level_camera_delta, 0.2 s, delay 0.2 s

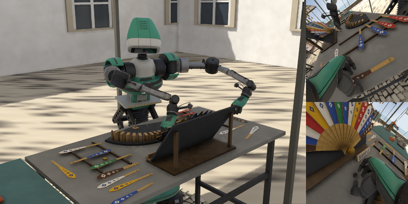R 97 731 1758, 12 99 -6, -49 1 -87, 17, tips 17 25 106, 17 70 108, 7 44 74, -10 40 66, -21 39 60. L 524 732 2171, -9 99 10, 77 1 64, 17, tips 17 -25 107, 17 -69 108, 6 -43 74, -10 -40 66, -21 -39 60. Base. Camera 757, 0 28 96, 100 1 0

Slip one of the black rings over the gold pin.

R498502498i501500500m500500500r500500500l500500500 L501500500500500500501t500500500i500500500m500500500r500500499l500500500 B500500500
